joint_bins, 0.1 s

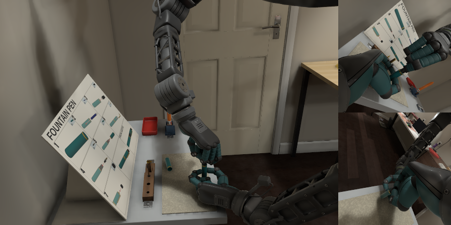R joints 54 26 -112 99 83 -42 -70, 219 2 79, 5 0 -100, -73 68 -3, 0, tips 18 35 106, 18 56 108, 6 44 66, -10 40 59. L joints -18 12 -40 58 -3 54 89, 221 -12 45, 16 -99 0, -99 -16 1, 3, tips 18 -33 107, 19 -58 108, 6 -45 63, -10 -43 56. Torso joints 575. Base. Camera 309 643 559, 0 -90 -44, -100 3 -6

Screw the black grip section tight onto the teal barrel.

107 140 146 136 90 133 171 0 128 129 128 128 128 128 128 128 126 128 128 128 129 128 128 127 128 129 128 0 128 128 128 128 128 128 128 128 128 128 128 128 129 128 128 128
